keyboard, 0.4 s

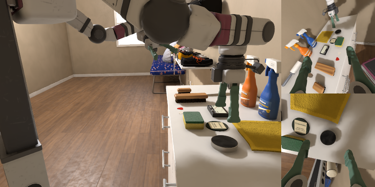R 235 213 513, 0 100 0, -10 0 -99, 100. L 114 85 917, 49 46 -74, -87 16 -47, 100. Camera 329, -1 29 96, 100 4 0

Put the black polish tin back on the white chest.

R> a1 r1
